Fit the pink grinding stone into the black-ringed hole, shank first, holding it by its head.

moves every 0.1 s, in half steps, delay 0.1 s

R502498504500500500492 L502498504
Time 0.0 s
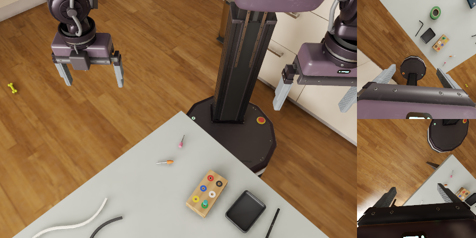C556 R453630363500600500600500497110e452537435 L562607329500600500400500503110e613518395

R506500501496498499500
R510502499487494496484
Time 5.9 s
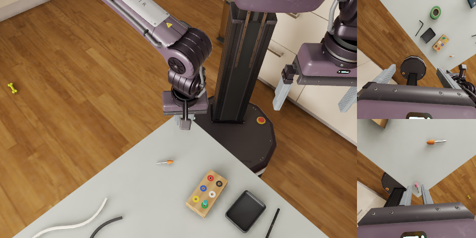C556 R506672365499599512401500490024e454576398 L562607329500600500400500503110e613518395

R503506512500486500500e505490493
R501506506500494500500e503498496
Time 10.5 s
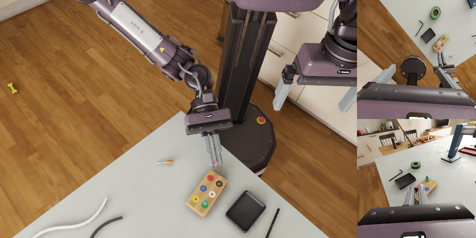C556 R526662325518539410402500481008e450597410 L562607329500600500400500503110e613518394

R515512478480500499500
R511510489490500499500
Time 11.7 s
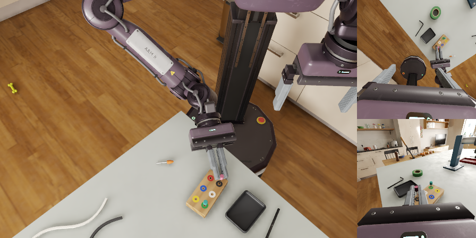C556 R529666319519523405402500481008e457606403 L562607329500600500400500503110e613518395

R502502502
hold
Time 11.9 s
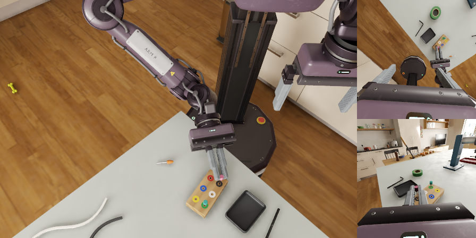C556 R529666319519523405402500481008e457606403 L562607329500600500400500503110e613518395

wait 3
R502500502
R502502502
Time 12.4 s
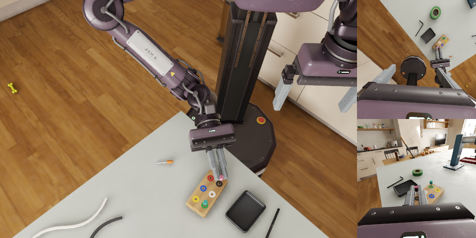C556 R529666319519523405402500481008e457606403 L562607329500600500400500503110e613518395

hold
R502500502
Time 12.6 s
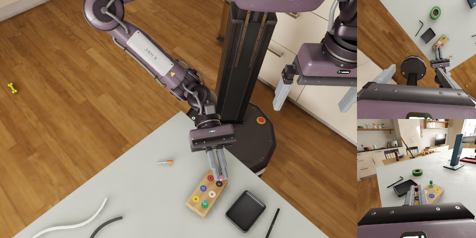C556 R529667319519523405402500481008e458607403 L562607329500600500400500503110e613518395

hold
hold
hold
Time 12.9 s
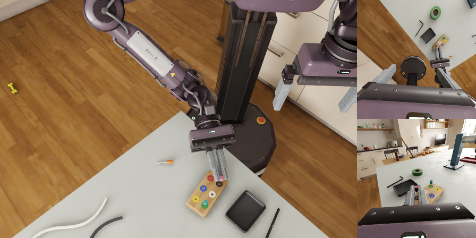C556 R529667319519523405402500481008e458607403 L562607329500600500400500503110e613518395

R502504504
R502508504
R502510502
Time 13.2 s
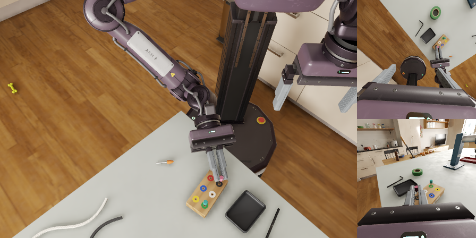C556 R529668319519523405402500481008e458607403 L562607329500600500400500503110e613518395

R500512502
R500510502
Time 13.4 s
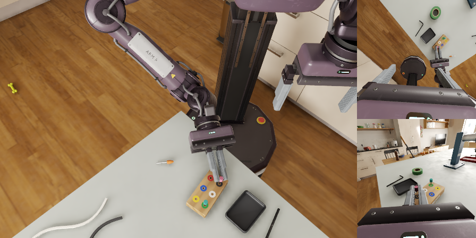C556 R529669319519523405402500481008e458608402 L562607329500600500400500503110e613518395

R502506502
R502502502
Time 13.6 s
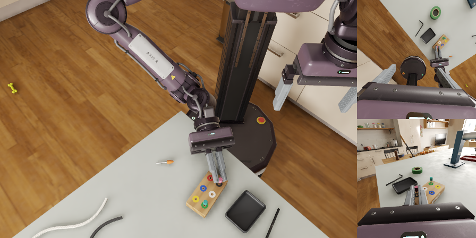C556 R529670319519523405402500481008e459609402 L562607329500600500400500503110e613518395

hold
R502502502
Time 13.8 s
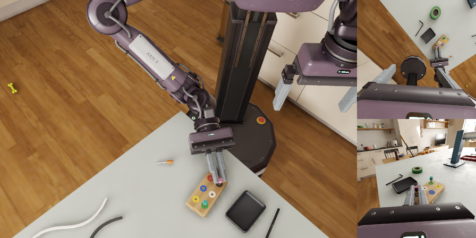C556 R529671319519523404402500481008e459609402 L562607329500600500400500503110e613518395

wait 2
R502502502502500500510
hold
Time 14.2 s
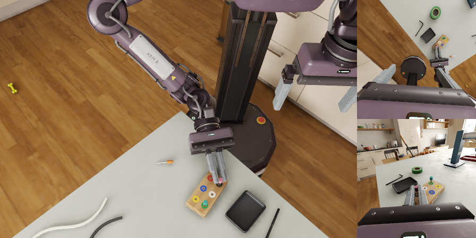C556 R529671319519523404402500481008e459609402 L562607329500600500400500503110e613518395

hold
hold
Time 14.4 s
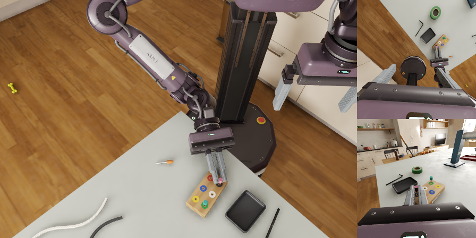C556 R529671319519523404402500481008e459609402 L562607329500600500400500503110e613518395

hold
hold
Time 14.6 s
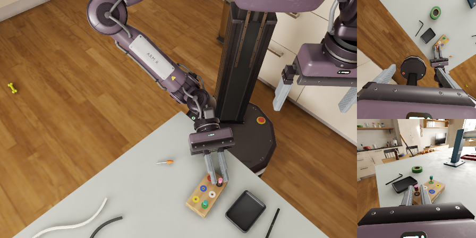C556 R529671319519523405402500481018e459609402 L562607329500600500400500503110e613518395

R501494508
R498488516
